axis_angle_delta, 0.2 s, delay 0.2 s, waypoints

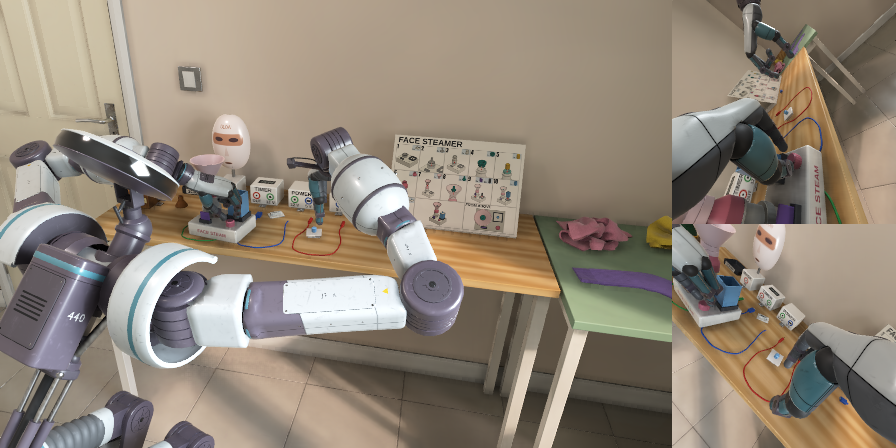R 658 -216 144, 0 0 -100, 82 57 0, 36, tips 21 19 153, 21 97 155, 9 54 93. L 610 66 85, 40 -2 -91, -49 84 -23, 6, tips 21 -39 153, 23 -78 155, 9 -55 93. Base. Camera -417 -834 722, 79 41 -44, 47 -88 3

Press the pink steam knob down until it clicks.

right position: 0.0 0.1 -0.1; gripper: 3.8; thumb: 0.0 -0.1 0.0; index: 0.0 0.0 0.0; middle: 0.0 0.0 -0.1
left position: 0.0 0.0 -0.4; rotation: 0.67 0.69 0.28 0.8; gripper: 0.0; thumb: 0.0 -0.5 0.0; index: 0.0 0.6 0.0; middle: 0.0 0.0 0.0
base: 0.0 0.0 0.0
